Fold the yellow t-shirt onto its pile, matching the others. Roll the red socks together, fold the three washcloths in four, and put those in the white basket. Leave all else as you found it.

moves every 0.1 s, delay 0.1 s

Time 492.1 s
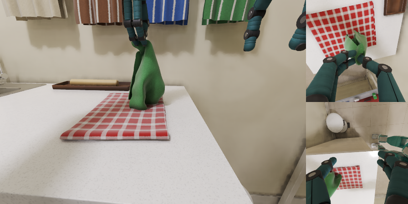C521 R546497304500600500489500401100t500441645i512558647m488558647e605466267 L494492348506598518528481594001t500509643i512491645m488490645e434452292 E506520

L501494498m500509497
hold
hold
Lt500489495
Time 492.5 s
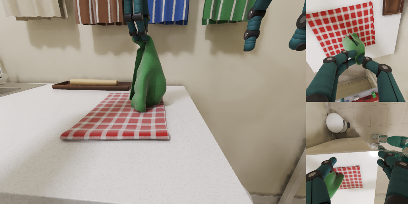C521 R546497304500600500489500401100t500441645i512558647m488558647e605466267 L494490347506598519528480594001t500509644i512491645m488491646e433451291 E506520

Li500509497
hold
Lm500509496
L500500500501499500500
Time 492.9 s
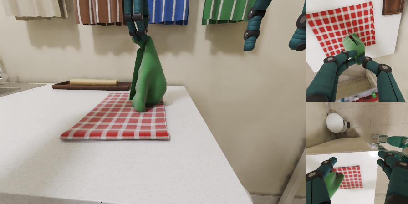C521 R546497304500600500489500401100t500441645i512558647m488558647e605466267 L494490347506598519528480594001t500509644i512491645m488491646e433451291 E506520

hold
L499500500500500500500
hold
hold
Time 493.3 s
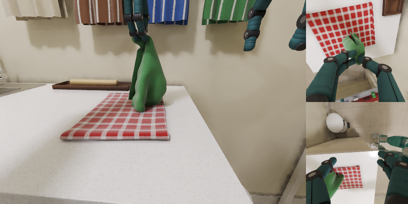C521 R546497304500600500489500401100t500441645i512558647m488558647e605466267 L494490347506598519527480594001t500509644i512491645m488491646e433451291 E506520

hold
hold
hold
L501496499501500500500
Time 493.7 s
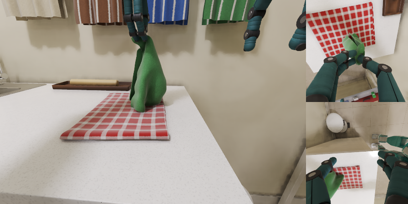C521 R546497304500600500489500401100t500441645i512558647m488558647e605466267 L494490347506598519527480594001t500509644i512491645m488491646e433451291 E506520

L502490497502500500500
L502482494504499499500
L503476491506499498500
L504472490506499498500
